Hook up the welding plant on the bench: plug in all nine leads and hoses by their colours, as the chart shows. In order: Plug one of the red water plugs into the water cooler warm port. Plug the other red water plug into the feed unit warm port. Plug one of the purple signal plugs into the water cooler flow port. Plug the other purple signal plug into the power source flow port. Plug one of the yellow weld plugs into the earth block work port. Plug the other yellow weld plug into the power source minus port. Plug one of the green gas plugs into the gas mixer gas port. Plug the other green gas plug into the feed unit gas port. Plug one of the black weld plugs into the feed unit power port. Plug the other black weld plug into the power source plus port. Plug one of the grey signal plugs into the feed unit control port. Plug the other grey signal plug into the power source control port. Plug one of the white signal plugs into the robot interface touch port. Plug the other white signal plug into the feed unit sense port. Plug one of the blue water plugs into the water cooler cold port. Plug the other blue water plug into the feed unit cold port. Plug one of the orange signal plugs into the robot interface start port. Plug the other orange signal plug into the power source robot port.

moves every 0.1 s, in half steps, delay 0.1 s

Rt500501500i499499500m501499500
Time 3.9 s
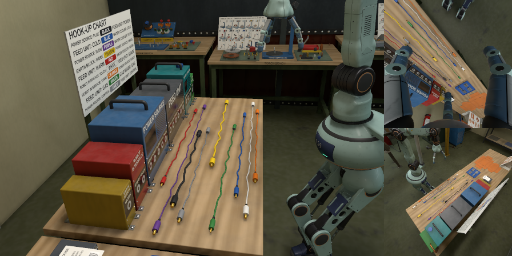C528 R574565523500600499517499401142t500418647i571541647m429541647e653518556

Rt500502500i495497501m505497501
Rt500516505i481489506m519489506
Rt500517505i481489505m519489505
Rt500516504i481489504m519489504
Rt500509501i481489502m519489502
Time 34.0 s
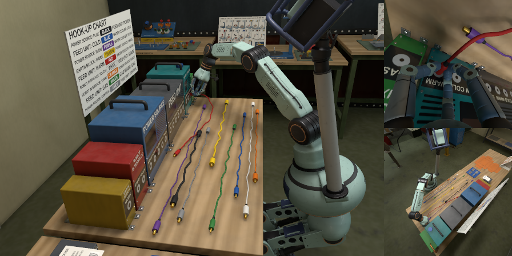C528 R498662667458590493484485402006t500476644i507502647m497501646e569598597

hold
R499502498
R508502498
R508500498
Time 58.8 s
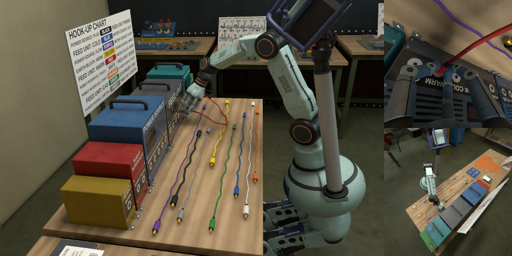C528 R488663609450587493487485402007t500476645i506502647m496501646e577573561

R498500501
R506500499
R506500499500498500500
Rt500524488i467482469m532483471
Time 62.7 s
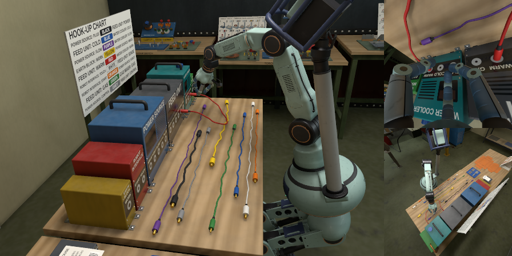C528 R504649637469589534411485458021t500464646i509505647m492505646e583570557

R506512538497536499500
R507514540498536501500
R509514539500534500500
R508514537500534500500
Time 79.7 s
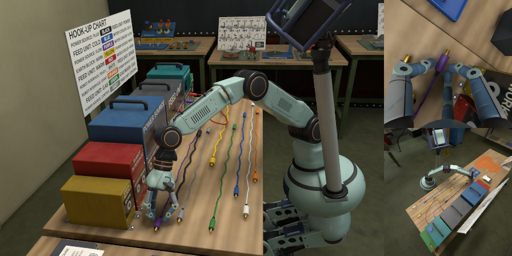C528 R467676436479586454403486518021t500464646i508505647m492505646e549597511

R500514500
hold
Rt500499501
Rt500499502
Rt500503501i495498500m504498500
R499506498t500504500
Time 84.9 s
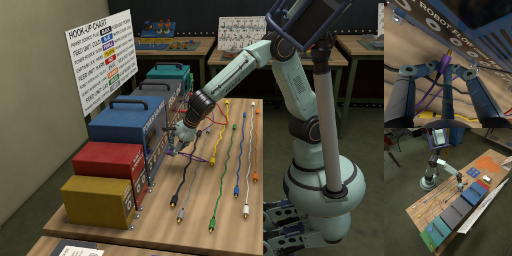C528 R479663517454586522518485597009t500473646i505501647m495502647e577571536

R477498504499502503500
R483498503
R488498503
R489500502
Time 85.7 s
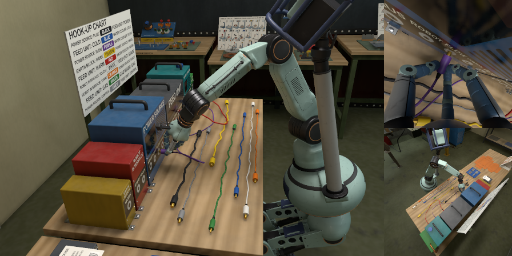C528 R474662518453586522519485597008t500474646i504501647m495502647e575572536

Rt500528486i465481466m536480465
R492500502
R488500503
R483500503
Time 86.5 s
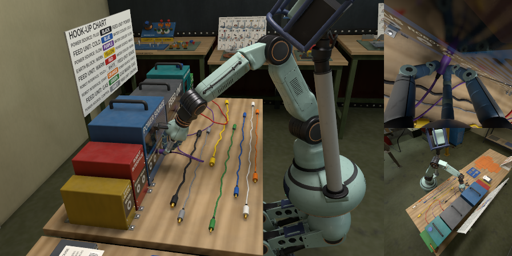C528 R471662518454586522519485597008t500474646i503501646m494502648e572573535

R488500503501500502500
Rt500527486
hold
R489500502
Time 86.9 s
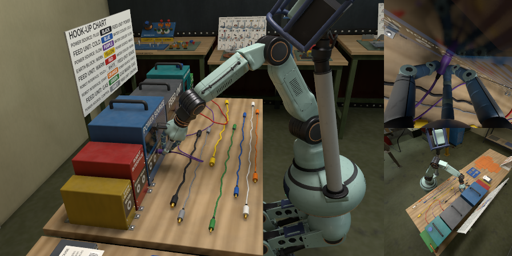C528 R471662518454586522518484597008t500474645i503501646m494502648e572574535

R498500501
R506500499
R506500499
Rt500525488i468482469m534481468
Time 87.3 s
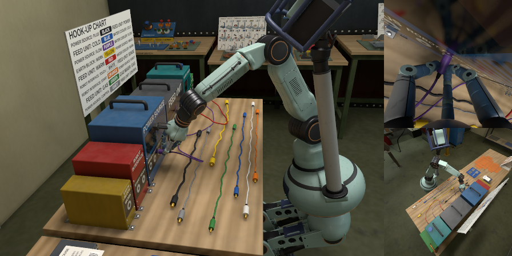C528 R471662518453585522519485597008t500474645i504501647m495502648e573573535

R504500500t500526487i467482467m535481466
Rt500527486i465481465m536480464
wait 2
Rt500490500i497499496m505498495
Rt500483499i505504499m497503499
Ri504504500
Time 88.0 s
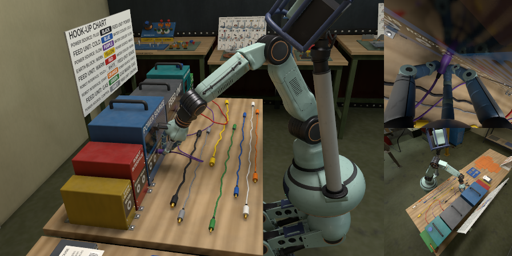C528 R471662518453585523519485597011t500471645i505501647m494502647e573573535

Rt500485499
Rt500498501
Rt500503502
hold
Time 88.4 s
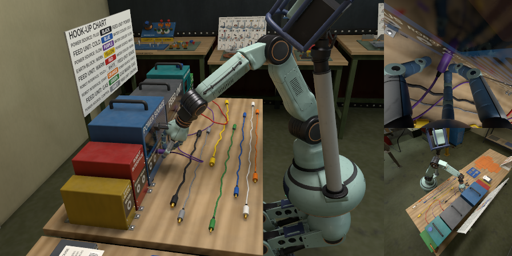C528 R472662518453585523519485597026t500456645i508505647m492505647e573573535

Rt500503501
hold
hold
R509480499
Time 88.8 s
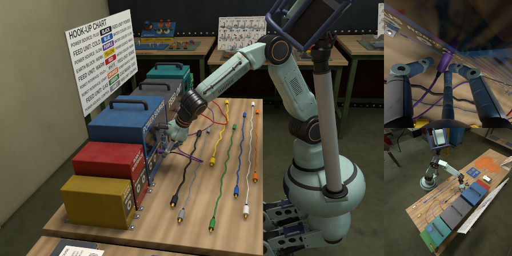C528 R472662518453585523519485597023t500460646i508505647m492505647e573573535

R521458499
R543442493500498500500
R557438490500494500500
R550448494499482498500
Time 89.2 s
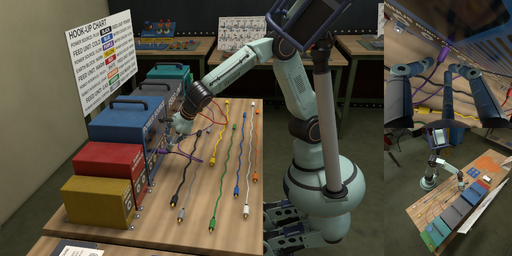C528 R480651517452585521517485597023t500460646i508505647m492505647e584568539

R534464503499470498500
R521474508501464497500
R517478509502462499500
R514480508500462500500
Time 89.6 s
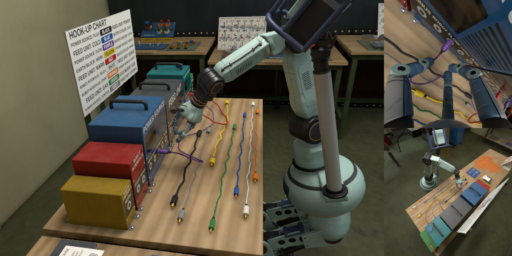C528 R485645518450586511495485599023t500460646i508505647m492505647e592566543

R515480510499462498500
R515484510501462497500
R516488507502462499500
R519492505500462500500
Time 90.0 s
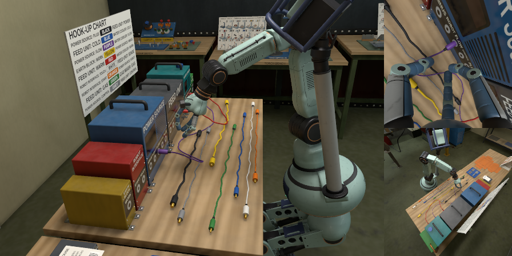C528 R489641519449586494463485592023t500460646i508505647m492505647e601564546

R522496506499462498500
R525502506501462497500
R524506505502462499500
R525512504500462500500
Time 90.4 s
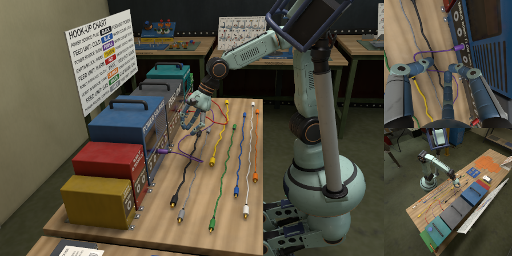C528 R494640520453586481441485580023t500460646i508505647m492505647e605563546

R530516503499462498500
R533520501502462499500
R535526500502462499500
R536530502501462497500
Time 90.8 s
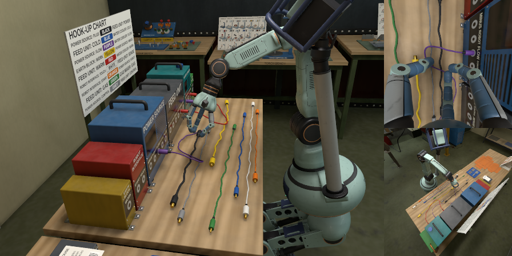C528 R502645520461586468419485557023t500460646i508505647m492505647e608563545

R538532501499460498500
R537532499500462500500
R537534499502462499500
R537540499502464499500
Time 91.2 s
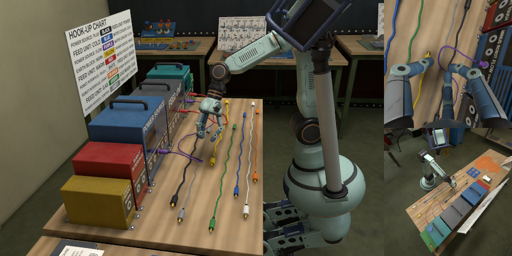C528 R509651519470586459407485535023t500460646i508505647m492505647e608563544

R531546501502470499500
R519546500501482497500
R506544499
R500528500
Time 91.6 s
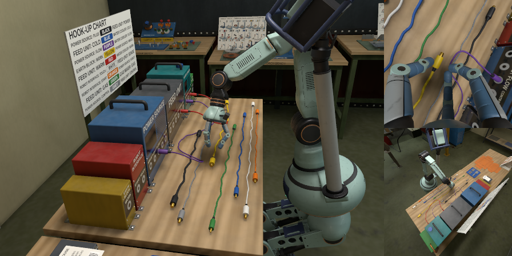C528 R515661519479587455403485517023t500460646i508505647m492505647e604563544

R500508500500500500500
hold
hold
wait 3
R493514504499502498500
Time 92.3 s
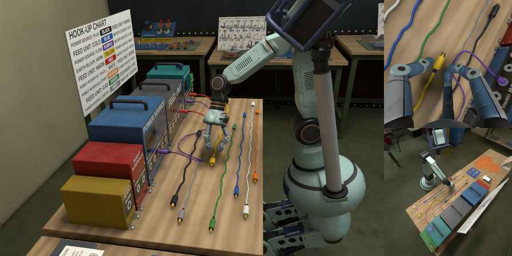C528 R515663519479587455403485517023t500460646i508505647m492505647e602564544

R488530507498502497500
R490538506
R497542502
R500540500
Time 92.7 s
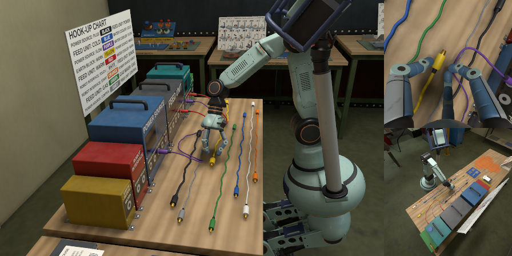C528 R513670520480587454402487518023t500460646i508505647m492505647e596565544

R500536500
R500530500
R500522500
R500510500
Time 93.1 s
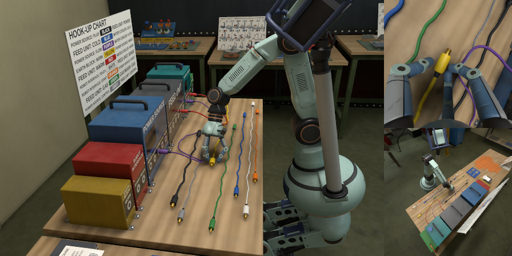C528 R513677520480587454402487518023t500461646i508505647m492505647e591566545

Rt500500501
Rt500500501
Rt500500502
Rt500504500i495497500m504497500
R497504499t500505500
R497502499501500502500t500506500m504497500
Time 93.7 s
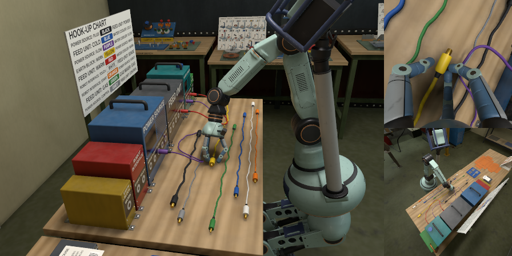C528 R513677520481587454402488518021t500462647i508505647m492505647e590566545

hold
Rt500505500m504499499
Rt500505499i491495495m509496495
Rt500517494i477488483m522488484
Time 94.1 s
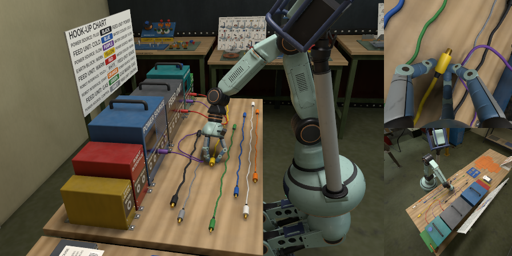C528 R513677520481587454402488518015t500467647i506503648m493503648e590566545

Rt500527488i467482469m533482470
R500496500t500527487i466482468m533483469
R500480500t500520492i473486478m527487478
R500462500
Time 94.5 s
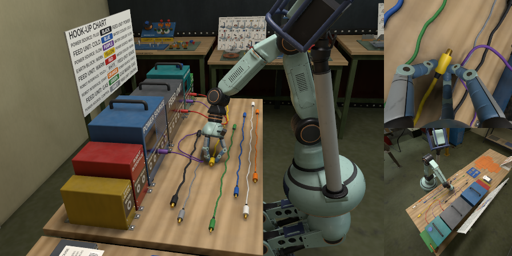C528 R513677520481587454402488518011t500469646i504501647m494501647e591566545

R497442499
R492428495500504500500t500521492i472485476m528485477
R473428479499514498500t500524490i469483472m531484473
R453438463498522497500t500526488i467482468m534482468
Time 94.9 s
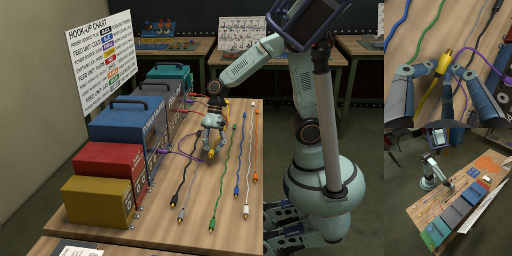C528 R512665520480587454403487519011t500470646i504501647m494501647e598564544

R438452453500528496500t500528487i465481466m535482466
R432462447498534497500
R430462444496536498500
R430464444496534498500
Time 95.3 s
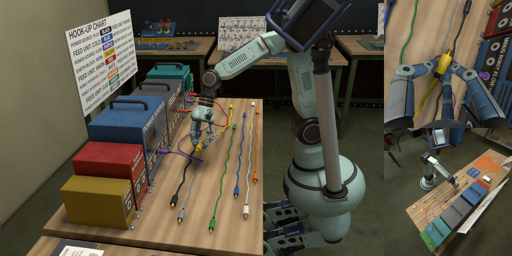C528 R498653509472587460410491542011t500470646i504501647m494501647e593565544

R431464443496534498500
R433466442496536498500
R442472441496536498500
R447478438494536497500
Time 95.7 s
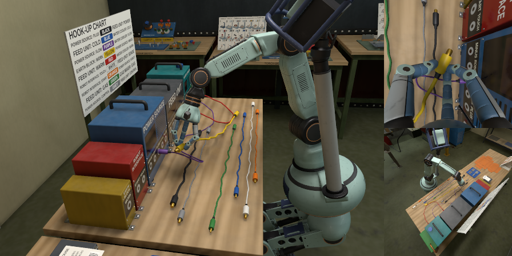C528 R483645496465588466424495564011t500470646i504501647m495501647e584568541

R453484437495536499500
R460490436495536499500
R468496433495536499500
R473504435495536499500
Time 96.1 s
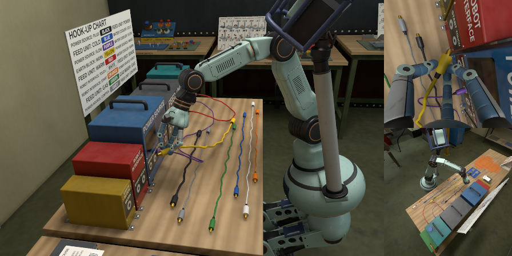C528 R474642484460587473441498581011t500470646i504501647m495501647e577571536

R481510432495536499500
R486514429495536499500
R495522429496536500500
R501528427496536500500
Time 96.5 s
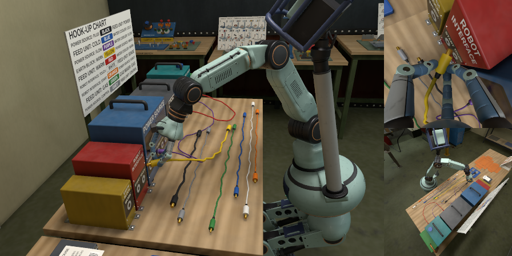C528 R469645467455588483469502595011t500470646i504501647m495501647e568577524

R505530425493536500500
R505532425493536500500
R506534424494536501500
R505534425494534501500
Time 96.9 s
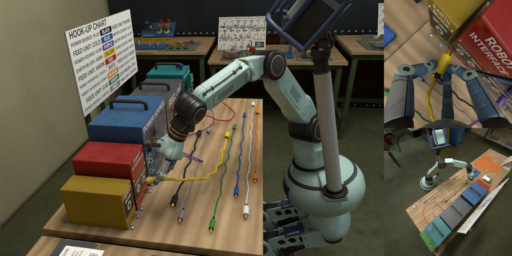C528 R470652451452587492496506600011t500470646i504501647m495501647e563585512

R498538434496532500500
R489542446496526500500
R479540473497516502500
R476530495
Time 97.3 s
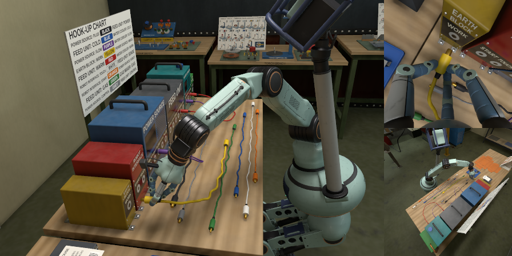C528 R469661438451587500517509598011t500470646i504501647m495501647e558595500

R483516503
hold
hold
hold
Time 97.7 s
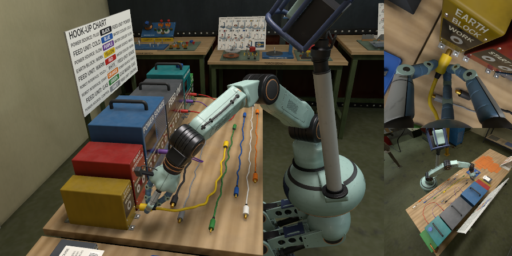C528 R466664438450587501518510598011t500470646i504501647m495501647e557596499

hold
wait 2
R487500505
R473502509499502498500
R472502507
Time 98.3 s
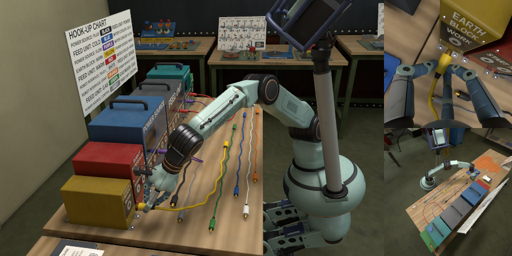C528 R463664439451587500519510598011t500470646i504501647m495501647e555598499

R480500505
R484498505
R488500503
hold
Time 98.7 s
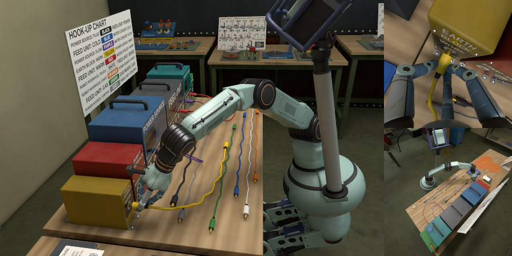C528 R459664440451587500519510598011t500470646i504501647m495501647e553601498

hold
R498500501
R497500502
R492500502
R486500504
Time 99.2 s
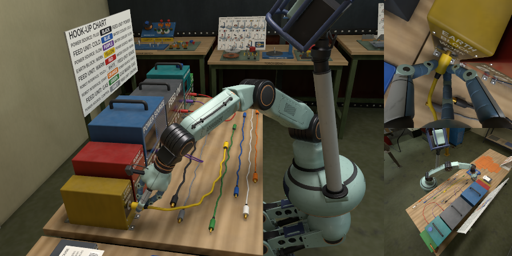C528 R459664440451587500519510598011t500470645i504501647m495501647e553601498

R481500504
R481500504
R478500506
R476502507
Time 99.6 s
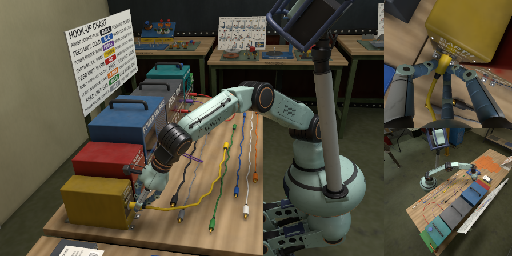C528 R457664440451587500518510598010t500470645i503501646m494501647e551604498

R480502505
hold
Ri467481467
hold
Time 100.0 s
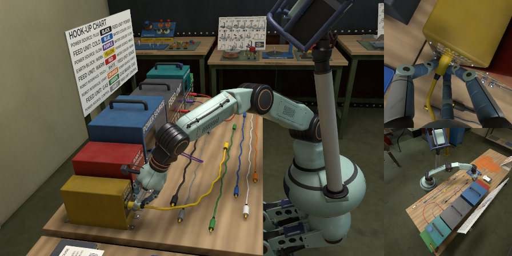C528 R456664440451587500518510598010t500471645i502502646m493501647e551604498

R487504505
R498504504
R507502500
R507502500
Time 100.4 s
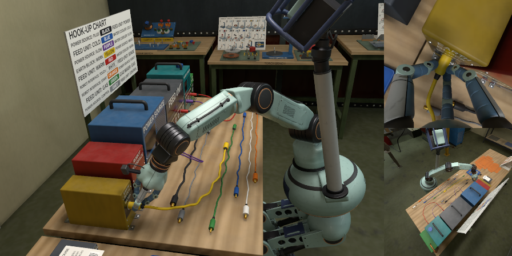C528 R456664440451587500518510598010t500470645i503501646m493501647e551603498

R505502501502502499500
hold
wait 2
Rt500491500i498500496m503500497
R504502500t500486500i505504500m498503500
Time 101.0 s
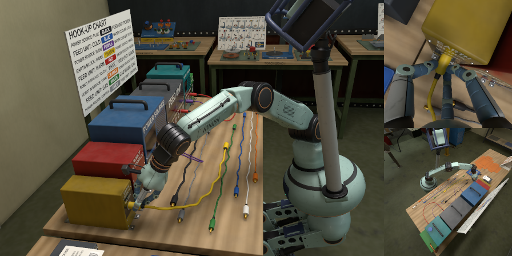C528 R456664440451587501519510598011t500470645i503501647m494501647e552603498

Rt500482499
Rt500489500
Rt500501501
Rt500507502
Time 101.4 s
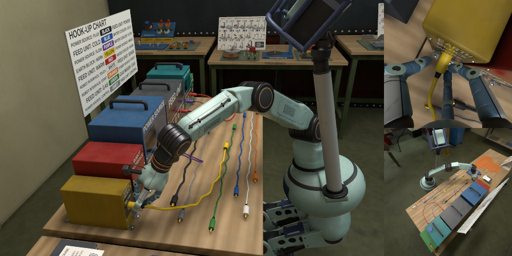C528 R457664440451587501519510598027t500454645i508504646m492504647e552603498

hold
hold
hold
hold
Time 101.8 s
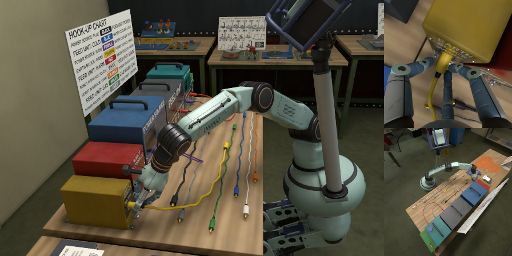C528 R457664440451587501519510598023t500460647i508505647m492504647e552603498

R507482500
R518460499
R539444495
R556442500501496497500
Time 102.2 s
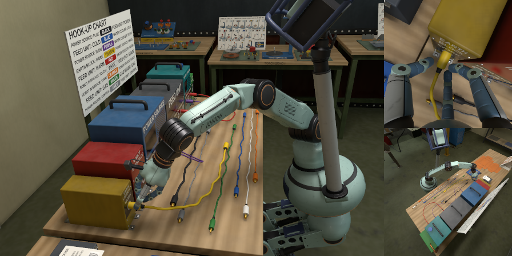C528 R460658440451587501519510598023t500461647i508505647m492504647e553601498

R558454528499486491500
R552472560500478484500
R543484581499474479500
R539492586501470478500
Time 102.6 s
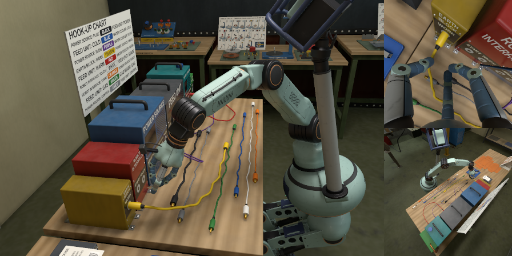C528 R472650448458591495507509599023t500461647i508505647m492504647e561587508

R536494588505470476500
R535494586506470478500
R535496586507470480500
R535496586508470479500
